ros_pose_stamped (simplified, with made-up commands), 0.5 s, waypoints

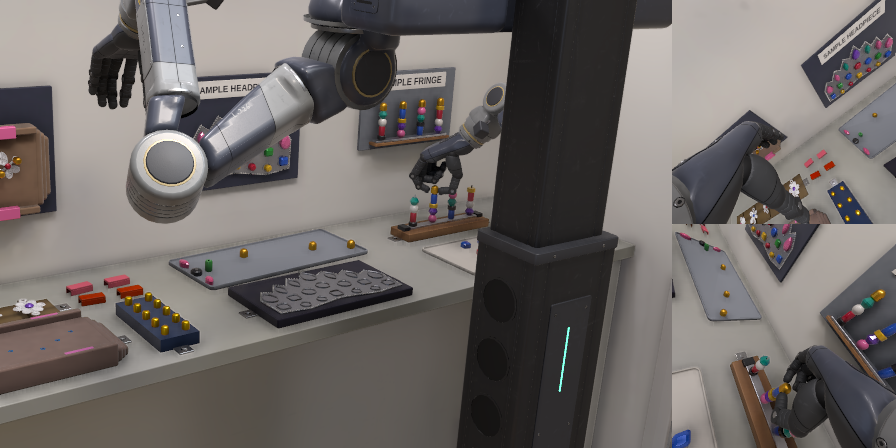R 456 -295 901, 4 3 -100, 78 63 5, 7, tips 18 31 107, 18 63 108, 6 43 74, -10 40 66, -21 39 60. L 354 401 1149, 0 0 -100, -100 0 0, 96, tips 15 12 123, 21 -106 124, 4 -106 125, -13 -107 122, -28 -104 102. Base. Camera -941 947 1434, 77 -55 -31, -57 -82 6
right_pose: {position: {x: 0.4556, y: -0.2945, z: 0.9013}, orientation: {x: 0.429, y: 0.903, z: 0.022, w: 0.010}}
right_gripper: {position: 0.0068}
right_thumb: {thumb_x: 0.0176, thumb_y: 0.0312, thumb_z: 0.1066}
right_index: {index_x: 0.0177, index_y: 0.0627, index_z: 0.1081}
right_middle: {middle_x: 0.0061, middle_y: 0.0432, middle_z: 0.0739}
right_ring: {ring_x: -0.0097, ring_y: 0.0401, ring_z: 0.0662}
right_little: {little_x: -0.0211, little_y: 0.0393, little_z: 0.0597}
left_pose: {position: {x: 0.3543, y: 0.4011, z: 1.1491}, orientation: {x: 0.707, y: -0.707, z: 0.000, w: 0.002}}
left_gripper: {position: 0.0960}
left_thumb: {thumb_x: 0.0150, thumb_y: 0.0120, thumb_z: 0.1231}
left_index: {index_x: 0.0211, index_y: -0.1056, index_z: 0.1242}
left_middle: {middle_x: 0.0040, middle_y: -0.1062, middle_z: 0.1253}
left_ring: {ring_x: -0.0126, ring_y: -0.1069, ring_z: 0.1215}
left_little: {little_x: -0.0282, little_y: -0.1044, little_z: 0.1022}
base: {forward: 0.0000, left: 0.0000, turn_left: 0.000}

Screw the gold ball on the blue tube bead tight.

right_pose: {position: {x: 0.4563, y: -0.2931, z: 0.9020}, orientation: {x: 0.161, y: 0.987, z: 0.028, w: 0.002}}
right_gripper: {position: 0.0063}
right_thumb: {thumb_x: 0.0174, thumb_y: 0.0291, thumb_z: 0.1065}
right_index: {index_x: 0.0187, index_y: 0.0567, index_z: 0.1074}
right_middle: {middle_x: 0.0058, middle_y: 0.0434, middle_z: 0.0733}
right_ring: {ring_x: -0.0100, ring_y: 0.0404, ring_z: 0.0659}
right_little: {little_x: -0.0217, little_y: 0.0391, little_z: 0.0590}
left_pose: {position: {x: 0.3550, y: 0.4010, z: 1.1489}, orientation: {x: 0.707, y: -0.707, z: 0.000, w: 0.001}}
